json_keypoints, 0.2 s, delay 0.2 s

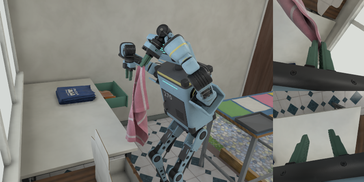R 353 -223 1204, 0 1 -100, 0 100 1, 42. L 458 123 1414, 53 -9 -84, 85 15 51, 5. Base. Camera 1072 1101 1769, -47 -78 -40, -87 49 6
{"right": {"points": [352.5, -224.1, 1324.5, 352.7, -253.7, 1204.2, 352.6, -192.0, 1204.8]}, "left": {"points": [394.6, 134.4, 1514.9, 468.6, 125.2, 1420.0, 447.2, 121.4, 1407.1]}, "base": [0.0, 0.0, 0.000]}

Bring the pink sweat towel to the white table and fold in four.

{"right": {"points": [352.3, -223.8, 1324.6, 352.5, -253.5, 1204.3, 352.5, -191.8, 1204.9]}, "left": {"points": [394.3, 134.8, 1515.1, 469.1, 125.7, 1420.7, 446.3, 121.6, 1406.9]}, "base": [-5.4, -69.6, -0.017]}
